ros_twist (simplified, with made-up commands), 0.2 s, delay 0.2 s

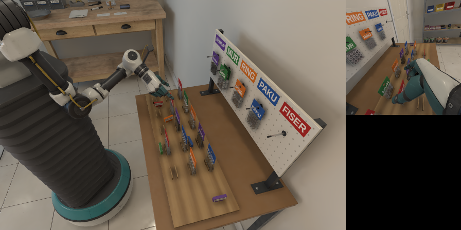R 406 -437 164, 54 -45 -71, -64 -77 0, 60, tips 16 -5 125, 15 98 126, 6 44 74, -10 40 66, -22 39 60. Base. Camera -147 -873 716, 56 42 -71, 59 -80 -1

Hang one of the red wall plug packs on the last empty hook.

twist: {linear: {x: -0.020, y: 0.026, z: -0.011}, angular: {x: 0.00, y: 0.00, z: 0.00}}
gripper: {position: 0.061}
thumb: {thumb_x: 0.000, thumb_y: 0.000, thumb_z: 0.000}
index: {index_x: 0.000, index_y: 0.000, index_z: 0.000}
middle: {middle_x: 0.000, middle_y: 0.000, middle_z: 0.000}
ring: {ring_x: 0.000, ring_y: 0.000, ring_z: 0.000}
little: {little_x: 0.000, little_y: 0.000, little_z: 0.000}
cmd_vel: {linear: {x: 0.000, y: 0.000}, angular: {z: 0.00}}
